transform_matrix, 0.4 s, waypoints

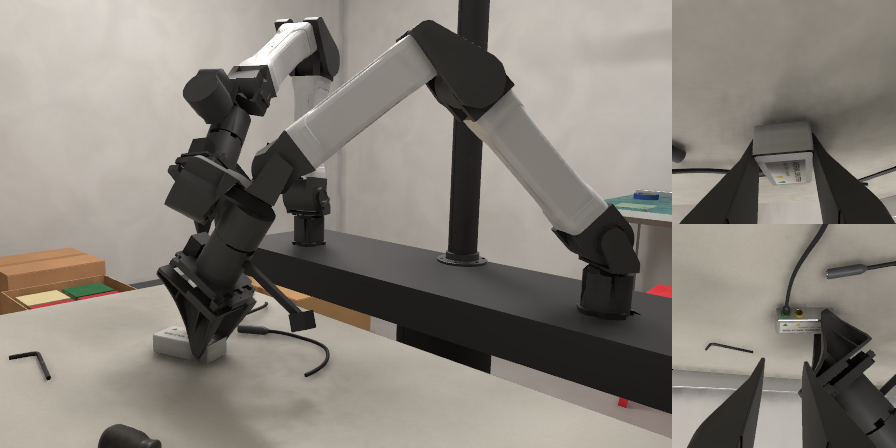R 376 -153 933, 55 31 -78, -36 93 11, 30. L 455 -36 817, 19 -52 -83, 94 35 0, 41. Camera 844 609 1100, -68 -72 -16, -73 69 1
right matrix: -0.754 -0.357 0.552 0.376 -0.214 0.927 0.308 -0.153 -0.621 0.114 -0.775 0.933; gripper: 0.030
left matrix: -0.289 0.937 0.195 0.455 0.779 0.349 -0.521 -0.036 -0.556 0.002 -0.831 0.817; gripper: 0.041

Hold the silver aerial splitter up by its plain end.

left matrix: -0.286 0.939 0.192 0.456 0.781 0.345 -0.520 -0.036 -0.555 0.001 -0.832 0.816; gripper: 0.062
